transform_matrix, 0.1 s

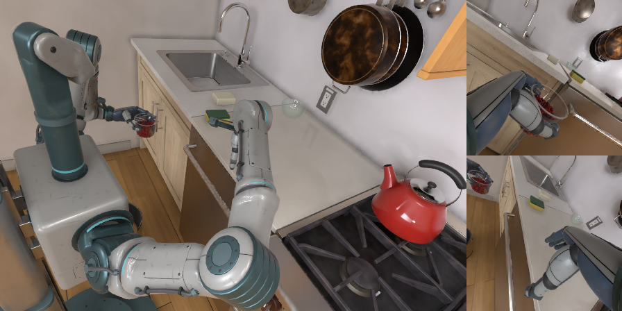R 470 -75 1041, 0 1 -100, 74 67 0, 93, tips 15 -10 122, 21 103 119, 4 105 123, -13 105 119, -28 101 98. L 406 406 863, 44 -86 -27, -90 -43 -9, 75, tips 12 -3 122, 21 -97 121, 4 -90 123, -12 -90 119, -27 -90 104. Camera -7 -510 1539, 58 53 -62, 77 -61 19
right matrix: -0.668 0.744 -0.004 0.470 0.744 0.668 0.009 -0.075 0.009 0.003 -1.000 1.041; gripper: 0.093; thumb: 0.015 -0.010 0.122; index: 0.021 0.103 0.119; middle: 0.004 0.105 0.123; ring: -0.013 0.105 0.119; little: -0.028 0.101 0.098
left matrix: 0.039 -0.899 0.437 0.406 -0.279 -0.430 -0.859 0.406 0.960 -0.088 -0.267 0.863; gripper: 0.075; thumb: 0.012 -0.003 0.122; index: 0.021 -0.097 0.121; middle: 0.004 -0.090 0.123; ring: -0.012 -0.090 0.119; little: -0.027 -0.090 0.104

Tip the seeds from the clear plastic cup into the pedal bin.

right matrix: -0.668 0.745 -0.004 0.470 0.745 0.668 0.008 -0.076 0.009 0.003 -1.000 1.041
left matrix: 0.042 -0.899 0.436 0.400 -0.282 -0.430 -0.858 0.411 0.958 -0.087 -0.272 0.855; gripper: 0.060; thumb: 0.017 -0.038 0.117; index: 0.020 -0.081 0.123; middle: 0.004 -0.081 0.122; ring: -0.012 -0.089 0.120
